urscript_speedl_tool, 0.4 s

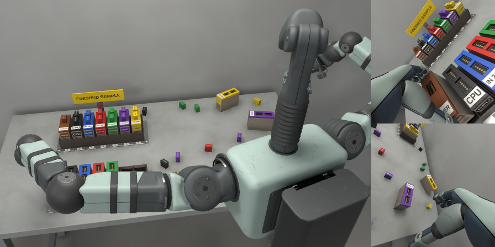R 418 801 1166, 0 100 0, -80 0 60, 81, tips 13 -10 103, 18 89 104, 3 90 105, -11 90 102. L -429 902 833, 5 100 0, 12 0 -99, 81, tips 13 16 101, 17 -94 101, 3 -92 104, -10 -92 101. Base. Camera 1873, 0 64 77, 100 0 0

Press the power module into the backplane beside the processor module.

speedl(in_tool([0.000, 0.000, 0.000, 0.00, 0.00, 0.00]), a=5) # right
rq_move(0) # right
set_thumb([0.000, 0.000, 0.000]) # right
set_index([0.000, 0.000, 0.000]) # right
set_middle([0.000, 0.000, 0.000]) # right
set_ring([0.000, 0.000, 0.000]) # right
speedl(in_tool([-0.003, 0.000, 0.061, 0.00, 0.00, 0.00]), a=5) # left
rq_move(0) # left
set_thumb([0.000, 0.000, 0.000]) # left
set_index([0.000, 0.000, 0.000]) # left
set_middle([0.000, 0.000, 0.000]) # left
set_ring([0.000, 0.000, 0.000]) # left
set_base([0.000, 0.000, 0.000])
